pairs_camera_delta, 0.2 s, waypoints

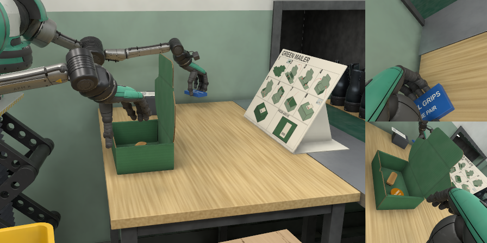R -136 17 952, 10 85 51, 41 -50 76, 96, tips 15 -12 123, 21 106 124, 4 107 125, -13 107 121, -27 101 104. L 63 -125 1761, -1 96 30, -78 18 -60, 45, tips 15 -14 124, 21 -74 126, 4 -74 125, -12 -74 121, -28 -71 109. Base. Camera 1211, 0 -96 -29

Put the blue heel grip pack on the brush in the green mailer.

R: position x=+1 y=+0 z=+0 rotation rx=+0.1 ry=-0.2 rz=+0.1 thumb thumb_x=+0 thumb_y=+0 thumb_z=+0 index index_x=+0 index_y=+1 index_z=+0 middle middle_x=+0 middle_y=+0 middle_z=+0 ring ring_x=+0 ring_y=+0 ring_z=+0 little little_x=-1 little_y=+3 little_z=-2 | L: position x=+1 y=+1 z=+0 rotation rx=+0.0 ry=+0.0 rz=+0.2 grip=-15 thumb thumb_x=+0 thumb_y=-13 thumb_z=-2 index index_x=+0 index_y=+8 index_z=-1 middle middle_x=+0 middle_y=+2 middle_z=-1 ring ring_x=-1 ring_y=+2 ring_z=-1 little little_x=+0 little_y=-1 little_z=+0 | base forward=+0 left=-1 turn_left=+0.0
